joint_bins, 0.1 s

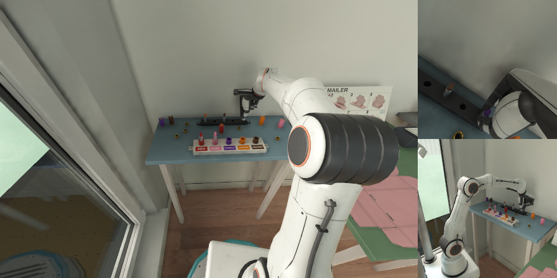R joints -2 17 86 -3 45 -24, 747 71 49, 3 2 -100, 98 18 4, 2, tips 22 47 176, 23 78 178, 9 62 104, -14 57 92, -30 56 84. Torso joints 292. Base. Camera 24 168 515, 73 10 -67, 13 -99 0

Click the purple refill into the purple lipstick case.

128 128 128 128 129 128 0 128 128 128 128 128 128 128 128 127 128 128 126 128 128 127 128 128 128 128
